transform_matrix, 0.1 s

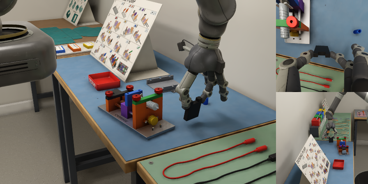R 573 -38 90, -3 19 -98, 99 14 -1, 46, tips 0 -37 176, 30 99 175, 0 33 178, -30 99 175. Camera -17 -755 494, 45 81 -38, 87 -49 -2
matrix: -0.136 0.990 -0.034 0.573 0.972 0.140 0.191 -0.038 0.194 -0.008 -0.981 0.090; gripper: 0.046; thumb: 0.000 -0.037 0.176; index: 0.030 0.099 0.175; middle: 0.000 0.033 0.178; ring: -0.030 0.099 0.175

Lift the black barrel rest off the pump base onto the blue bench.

matrix: -0.138 0.990 -0.018 0.627 0.985 0.140 0.104 -0.031 0.105 -0.003 -0.994 0.087; gripper: 0.032; thumb: 0.000 -0.025 0.173; middle: 0.000 0.015 0.173
